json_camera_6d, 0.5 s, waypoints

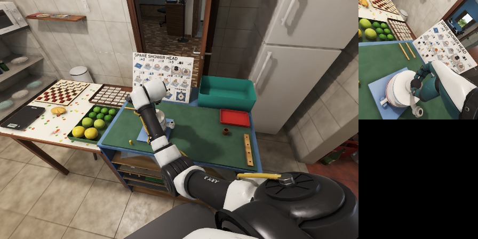R -134 -46 758, 1 68 73, -33 -69 64, 22, tips 15 27 124, 24 65 125, 6 64 125, -10 42 56, -22 42 50. Base. Camera 701, 0 -68 -73
{"arm": {"position": [-0.134, -0.046, 0.758], "rotation": [-0.945, 0.247, -0.216, -0.328, -0.692, 0.643], "gripper": 0.022, "thumb": [0.015, 0.027, 0.124], "index": [0.024, 0.065, 0.125], "middle": [0.006, 0.064, 0.125], "ring": [-0.010, 0.042, 0.056], "little": [-0.022, 0.042, 0.050]}, "base": [0.000, 0.000, 0.000]}

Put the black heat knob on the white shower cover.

{"arm": {"position": [-0.134, -0.038, 0.766], "rotation": [-0.945, 0.249, -0.214, -0.328, -0.691, 0.644], "gripper": 0.008, "thumb": [0.016, 0.041, 0.120], "index": [0.023, 0.058, 0.123], "middle": [0.005, 0.057, 0.123], "ring": [-0.011, 0.042, 0.056], "little": [-0.022, 0.042, 0.050]}, "base": [0.000, 0.000, 0.000]}
